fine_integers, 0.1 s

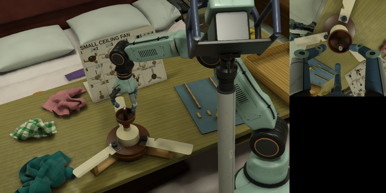R 401 359 254, 0 -1 -100, 100 10 0, 69, tips 0 -42 147, 37 21 146, -37 22 147. Base. Camera -707 728 1290, 70 -28 -65, -42 -91 -6
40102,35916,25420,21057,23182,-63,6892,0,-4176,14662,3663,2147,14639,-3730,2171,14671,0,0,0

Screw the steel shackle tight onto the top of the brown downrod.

41200,30846,24516,22273,22023,-76,4764,0,-3047,14664,2697,1538,14640,-2715,1562,14672,13,-8,-3
